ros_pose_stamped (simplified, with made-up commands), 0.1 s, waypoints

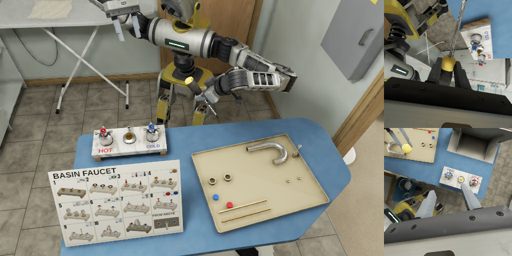R 355 -80 490, 33 39 -86, 85 -53 9, 55. L 360 209 318, -22 -63 -74, 97 -21 -12, 26. Base. Camera 1108 427 1040, -61 -20 -76, -36 93 5
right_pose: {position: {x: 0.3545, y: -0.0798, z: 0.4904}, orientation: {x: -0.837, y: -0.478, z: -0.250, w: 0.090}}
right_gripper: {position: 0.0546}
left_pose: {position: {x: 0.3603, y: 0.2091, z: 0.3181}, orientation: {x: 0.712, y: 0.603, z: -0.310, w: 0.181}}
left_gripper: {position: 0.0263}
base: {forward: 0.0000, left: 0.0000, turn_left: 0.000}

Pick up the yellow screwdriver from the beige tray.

right_pose: {position: {x: 0.3199, y: -0.0096, z: 0.5319}, orientation: {x: -0.781, y: -0.565, z: -0.244, w: 0.104}}
left_pose: {position: {x: 0.3551, y: 0.1292, z: 0.3723}, orientation: {x: 0.747, y: 0.505, z: -0.373, w: 0.220}}
left_gripper: {position: 0.0000}
